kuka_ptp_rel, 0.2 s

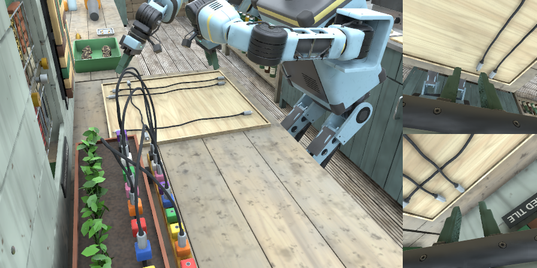R joints 141 14 -121 64 -87 52 -95, 749 -118 118, 57 2 -82, 43 85 31, 30. L joints 126 8 -84 88 -67 95 85, 425 -42 119, -30 -9 -95, 7 -100 7, 30. Torso joints 352. Base. Camera 941 1102 577, -32 -79 -52, -92 38 0

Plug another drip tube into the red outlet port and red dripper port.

R: PTP_REL {A1 -3.69, A2 -2.68, A3 2.61, A4 -10.25, A5 3.88, A6 2.97, A7 -24.81}
L: PTP_REL {A1 -0.86, A2 -4.59, A3 -1.17, A4 -4.10, A5 4.93, A6 0.55, A7 2.63}
